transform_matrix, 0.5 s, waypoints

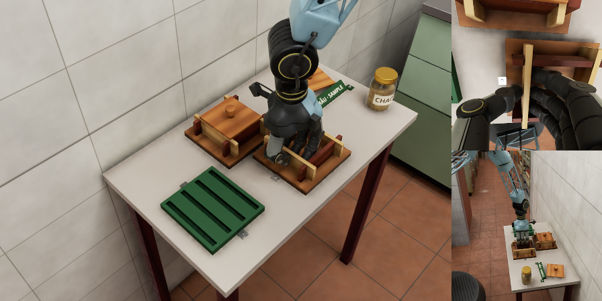R 600 -199 52, -3 -10 -99, -28 -95 10, 9, tips 0 -18 175, 30 14 178, 0 13 178, -30 13 178. Camera 380 439 766, 35 -59 -73, -87 -49 -3
matrix: 0.960 -0.280 -0.030 0.600 -0.282 -0.954 -0.099 -0.199 -0.001 0.103 -0.995 0.052; gripper: 0.009; thumb: 0.000 -0.018 0.175; index: 0.030 0.014 0.178; middle: 0.000 0.013 0.178; ring: -0.030 0.013 0.178

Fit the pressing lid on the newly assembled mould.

matrix: 0.959 -0.280 -0.030 0.600 -0.282 -0.954 -0.099 -0.199 -0.001 0.104 -0.995 0.095; gripper: 0.018; thumb: 0.000 -0.022 0.175; index: 0.030 0.019 0.178; middle: 0.000 0.019 0.178; ring: -0.030 0.018 0.178
